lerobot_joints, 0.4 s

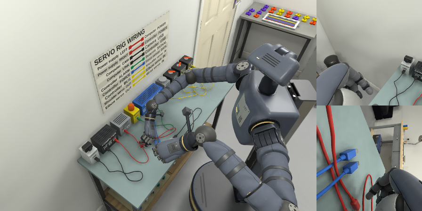R joints 61 27 -77 74 109 -42 -113, 607 3 33, 56 36 -74, -54 84 1, 12, tips 15 27 125, 15 65 125, 6 43 75, -10 40 66, -21 39 60. L joints 143 72 -117 124 -97 68 -92, 500 262 382, 22 -41 -88, -91 -42 -3, 9, tips 16 -30 124, 15 -64 125, 6 -43 74, -10 -40 66, -22 -39 59. Torso joints 705. Base. Camera 493 768 1172, 3 -68 -73, -100 -4 0
{"right_j1.pos": 60.7, "right_j2.pos": 26.9, "right_j3.pos": -77.2, "right_j4.pos": 73.9, "right_j5.pos": 108.8, "right_j6.pos": -42.5, "right_j7.pos": -113.5, "right_grip.pos": 13, "right_thumb_x.pos": 15.1, "right_thumb_y.pos": 27.2, "right_thumb_z.pos": 124.7, "right_index_x.pos": 15.2, "right_index_y.pos": 65.4, "right_index_z.pos": 125.0, "right_middle_x.pos": 6.4, "right_middle_y.pos": 43.5, "right_middle_z.pos": 74.8, "right_ring_x.pos": -10.0, "right_ring_y.pos": 40.0, "right_ring_z.pos": 66.5, "right_little_x.pos": -21.0, "right_little_y.pos": 39.1, "right_little_z.pos": 59.5, "left_j1.pos": 143.1, "left_j2.pos": 71.5, "left_j3.pos": -117.4, "left_j4.pos": 123.5, "left_j5.pos": -97.4, "left_j6.pos": 67.8, "left_j7.pos": -91.9, "left_grip.pos": 9, "left_thumb_x.pos": 15.6, "left_thumb_y.pos": -29.5, "left_thumb_z.pos": 123.9, "left_index_x.pos": 15.5, "left_index_y.pos": -64.1, "left_index_z.pos": 125.2, "left_middle_x.pos": 6.1, "left_middle_y.pos": -43.1, "left_middle_z.pos": 74.0, "left_ring_x.pos": -10.0, "left_ring_y.pos": -40.1, "left_ring_z.pos": 65.9, "left_little_x.pos": -21.6, "left_little_y.pos": -39.3, "left_little_z.pos": 59.4, "t1.pos": 704.8, "forward.pos": 0.0, "left.pos": 0.0, "turn_left.pos": 0.0}

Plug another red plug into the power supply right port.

{"right_j1.pos": 59.5, "right_j2.pos": 26.1, "right_j3.pos": -78.2, "right_j4.pos": 71.8, "right_j5.pos": 110.5, "right_j6.pos": -41.5, "right_j7.pos": -116.9, "right_grip.pos": 13, "right_thumb_x.pos": 14.9, "right_thumb_y.pos": 26.9, "right_thumb_z.pos": 124.3, "right_index_x.pos": 15.0, "right_index_y.pos": 65.7, "right_index_z.pos": 125.0, "right_middle_x.pos": 6.0, "right_middle_y.pos": 43.6, "right_middle_z.pos": 74.5, "right_ring_x.pos": -10.1, "right_ring_y.pos": 40.0, "right_ring_z.pos": 66.8, "right_little_x.pos": -21.4, "right_little_y.pos": 39.2, "right_little_z.pos": 59.5, "left_j1.pos": 143.1, "left_j2.pos": 71.5, "left_j3.pos": -117.4, "left_j4.pos": 123.5, "left_j5.pos": -97.4, "left_j6.pos": 67.8, "left_j7.pos": -91.8, "left_grip.pos": 10, "left_thumb_x.pos": 16.0, "left_thumb_y.pos": -30.0, "left_thumb_z.pos": 123.9, "left_index_x.pos": 15.4, "left_index_y.pos": -63.9, "left_index_z.pos": 125.1, "left_middle_x.pos": 5.9, "left_middle_y.pos": -43.3, "left_middle_z.pos": 73.6, "left_ring_x.pos": -10.0, "left_ring_y.pos": -40.0, "left_ring_z.pos": 65.5, "left_little_x.pos": -21.4, "left_little_y.pos": -39.2, "left_little_z.pos": 59.6, "t1.pos": 704.8, "forward.pos": 0.0, "left.pos": 0.0, "turn_left.pos": 0.0}
